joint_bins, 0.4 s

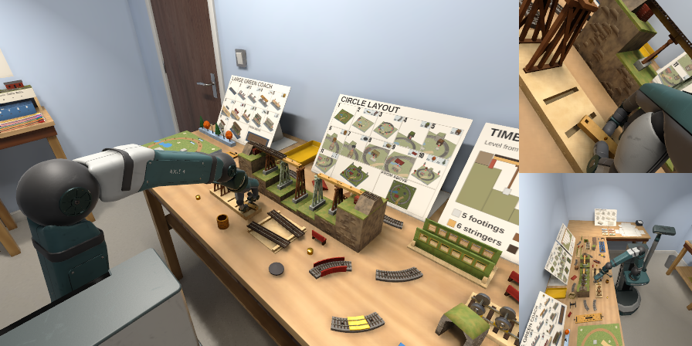R joints 75 2 115 26 -1, 205 -475 13, -1 -1 -100, 28 -96 0, 3, tips 18 33 107, 18 57 108, 7 45 64. Torso joints 386. Base. Camera -384 -57 562, 67 -54 -51, -65 -76 -7

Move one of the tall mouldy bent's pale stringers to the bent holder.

128 128 129 127 128 1 128 127 128 128 129 128 128 128 128 128 128 128 128
